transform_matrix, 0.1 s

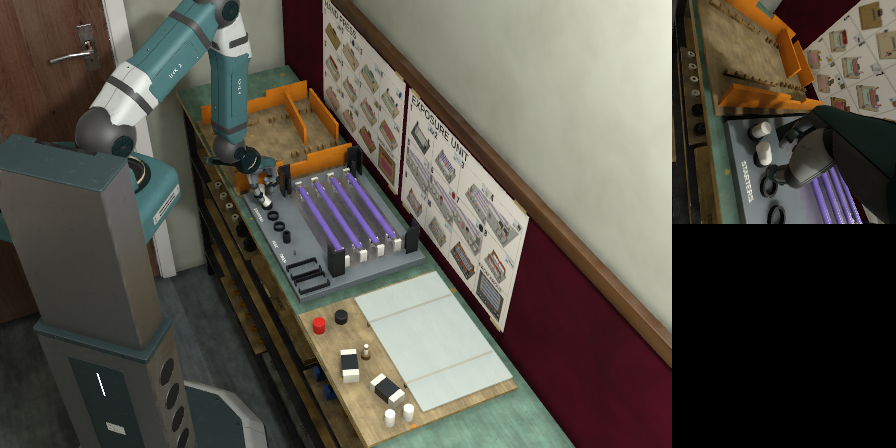R 426 -164 891, -7 -15 -99, 98 -21 -4, 18, tips 15 24 124, 15 70 126, 6 43 74. Base. Camera -989 -807 2225, 70 22 -68, 31 -95 0
matrix: 0.206 0.976 -0.071 0.426 0.966 -0.215 -0.147 -0.164 -0.158 -0.039 -0.987 0.891; gripper: 0.018; thumb: 0.015 0.024 0.124; index: 0.015 0.070 0.126; middle: 0.006 0.043 0.074
base: 0.000 0.000 0.000

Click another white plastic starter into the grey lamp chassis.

matrix: 0.200 0.978 -0.055 0.426 0.967 -0.206 -0.151 -0.158 -0.159 -0.023 -0.987 0.891; thumb: 0.015 0.024 0.125; index: 0.015 0.070 0.125
